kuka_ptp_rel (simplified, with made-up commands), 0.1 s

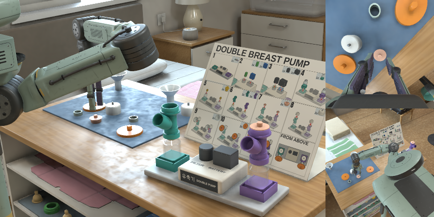R joints 48 107 -81 126 109 -87 132, 583 119 75, 0 0 -100, -80 -60 0, 33. Torso joints 618. Base. Camera -326 -1173 634, 64 68 -35, 71 -70 -5

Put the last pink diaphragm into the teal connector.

PTP_REL {A1 -0.15, A2 -0.58, A3 -1.09, A4 0.42, A5 -1.16, A6 0.60, A7 0.34}
